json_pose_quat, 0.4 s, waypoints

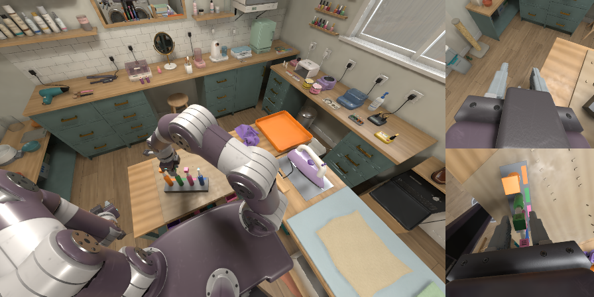R 418 43 212, 0 0 -100, 92 -40 0, 36. L 366 366 216, 71 42 -57, 36 -91 -22, 44. Base. Camera 9 -29 866, 53 -25 -81, -42 -91 0
{"right": {"position": [0.418, 0.043, 0.212], "rotation": [0.001, -0.836, -0.549, -0.002], "gripper": 0.036}, "left": {"position": [0.366, 0.366, 0.216], "rotation": [0.181, -0.878, -0.117, -0.427], "gripper": 0.044}, "base": [0.000, 0.000, 0.000]}

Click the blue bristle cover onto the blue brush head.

{"right": {"position": [0.391, -0.062, 0.254], "rotation": [0.013, -0.824, -0.566, -0.019]}, "left": {"position": [0.365, 0.366, 0.216]}}
